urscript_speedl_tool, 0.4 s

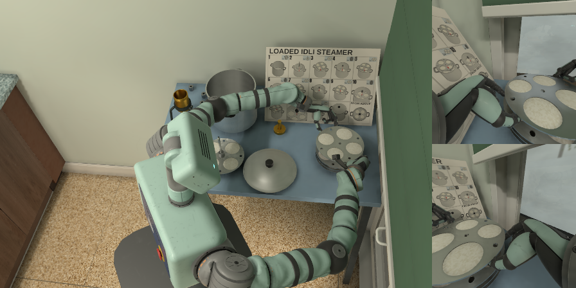R 326 1337 934, -22 71 67, 94 -2 33, 29, tips 14 11 105, 12 68 105, 5 37 63. L 268 1336 1089, 27 71 -65, -93 2 -36, 30, tips 14 -10 104, 13 -67 105, 6 -37 62. Base. Camera 1412, -9 78 62, 99 12 0

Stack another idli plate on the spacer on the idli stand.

speedl(in_tool([0.093, -0.078, -0.118, 0.00, 0.00, 0.00]), a=5) # right
rq_move(164) # right
set_thumb([0.000, 0.000, 0.000]) # right
set_index([0.002, -0.001, 0.002]) # right
set_middle([0.000, 0.000, 0.000]) # right
speedl(in_tool([0.117, 0.077, -0.096, 0.00, 0.00, 0.00]), a=5) # left
rq_move(164) # left
set_thumb([-0.002, -0.002, 0.003]) # left
set_index([0.000, 0.000, 0.003]) # left
set_middle([0.000, 0.000, 0.000]) # left
set_base([0.000, 0.000, 0.000])
